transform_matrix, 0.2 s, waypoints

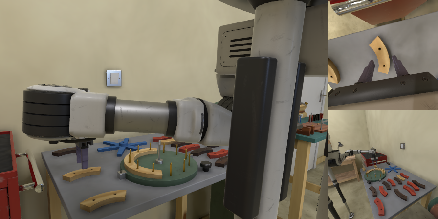R 727 197 48, 0 0 -100, 100 1 0, 50. Base. Camera -18 392 351, 80 -58 -15, -59 -81 3
matrix: -0.005 1.000 -0.001 0.727 1.000 0.005 -0.003 0.197 -0.003 -0.002 -1.000 0.048; gripper: 0.050
base: 0.000 0.000 0.000

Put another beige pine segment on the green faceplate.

matrix: -0.006 1.000 -0.001 0.727 1.000 0.006 -0.003 0.196 -0.003 -0.001 -1.000 0.027
